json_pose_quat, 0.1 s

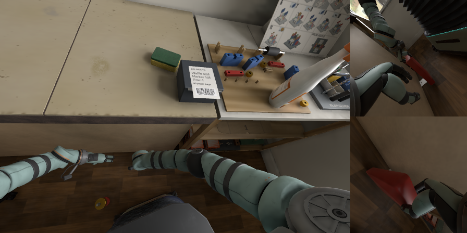R 417 -97 232, -49 -25 -84, 84 -38 -38, 2, tips 11 29 103, 18 43 104, 5 43 102. L 489 141 289, -3 -19 -98, 17 97 -19, 35, tips 12 -15 104, 18 -63 105, 4 -63 105. Base. Head -22 36. Camera 318 -32 1056, 37 -30 -88, -33 -93 18
{"right": {"position": [0.417, -0.097, 0.232], "rotation": [0.042, -0.782, -0.554, 0.283], "gripper": 0.002, "thumb": [0.011, 0.029, 0.103], "index": [0.018, 0.043, 0.104], "middle": [0.005, 0.043, 0.102]}, "left": {"position": [0.489, 0.141, 0.289], "rotation": [0.008, -0.086, -0.992, 0.095], "gripper": 0.035, "thumb": [0.012, -0.015, 0.104], "index": [0.018, -0.063, 0.105], "middle": [0.004, -0.063, 0.105]}, "base": [0.000, 0.000, 0.000], "head": [-0.383, 0.627]}

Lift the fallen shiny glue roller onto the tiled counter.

{"right": {"position": [0.416, -0.095, 0.233], "rotation": [0.052, -0.804, -0.524, 0.276], "gripper": 0.000, "thumb": [0.018, 0.061, 0.086], "index": [0.017, 0.033, 0.100], "middle": [0.004, 0.032, 0.096]}, "left": {"thumb": [0.013, -0.016, 0.104]}, "head": [-0.381, 0.628]}
